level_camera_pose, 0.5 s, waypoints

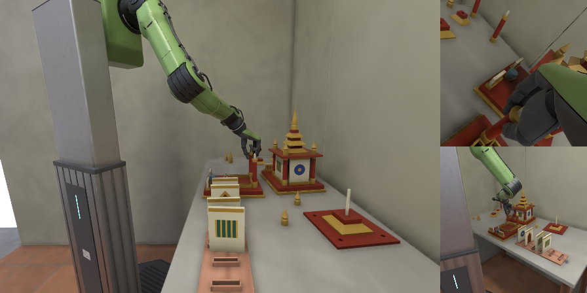R 136 222 893, 3 100 2, 93 -4 35, 10, tips 15 32 124, 25 57 125, 7 58 125, -10 35 64. Base. Camera 354, -1 19 98, 100 3 0
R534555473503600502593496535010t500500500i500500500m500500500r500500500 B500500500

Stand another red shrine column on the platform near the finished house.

R534552473504600502594496534034t500490500i499514500m500514500r500504501
